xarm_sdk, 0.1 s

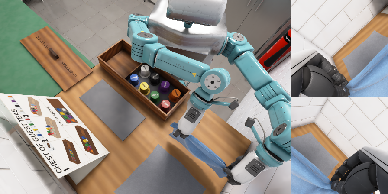R 595 65 267, 0 0 -100, 91 -41 -1, 0, tips 15 44 122, 21 55 124, 3 52 123. L 686 237 250, 0 0 -100, -88 47 0, 0, tips 14 -38 125, 22 -49 125, 4 -47 124. Base. Camera 775 -49 844, -43 -8 -90, -25 97 3
right.set_servo_cartesian([594.7, 64.6, 267.4, -179.7, -0.1, 65.9])
right.set_gripper_position(0)
right.move_thumb(15.2, 44.3, 121.9)
right.move_index(21.0, 54.6, 124.3)
right.move_middle(3.3, 52.3, 123.4)
left.set_servo_cartesian([685.9, 236.7, 249.6, -179.8, 0.2, -117.8])
left.set_gripper_position(0)
left.move_thumb(14.4, -38.1, 124.5)
left.move_index(21.6, -49.2, 125.3)
left.move_middle(3.8, -47.0, 123.8)
base.move(0.0, 0.0, 0.0)

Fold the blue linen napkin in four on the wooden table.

right.set_servo_cartesian([594.7, 64.0, 267.1, -179.7, -0.1, 65.9])
right.move_thumb(20.6, 75.1, 103.9)
right.move_index(19.8, 32.4, 113.1)
right.move_middle(4.6, 43.1, 118.5)
left.set_servo_cartesian([686.0, 237.1, 249.3, -179.8, 0.2, -117.8])
left.move_thumb(20.5, -77.7, 102.0)
left.move_index(17.0, -22.5, 110.3)
left.move_middle(5.2, -36.5, 117.1)
base.move(0.0, 0.1, 0.0)
